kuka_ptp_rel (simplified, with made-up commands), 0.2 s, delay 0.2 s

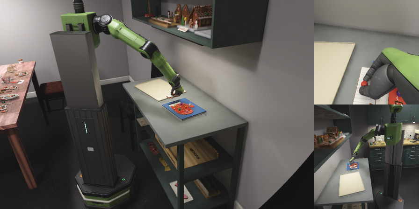R joints -48 59 59 26 124, 189 -583 84, 34 49 -80, 61 -76 -21, 4, tips 15 33 125, 15 60 126, 6 44 70, -10 41 62. Torso joints 931. Base. Camera -1443 -788 835, 87 18 -45, 18 -98 -5

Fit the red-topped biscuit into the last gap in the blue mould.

PTP_REL {A1 3.78, A2 -3.20, A3 -4.92, A4 1.89, A5 -3.94}
GRIP(0.0)
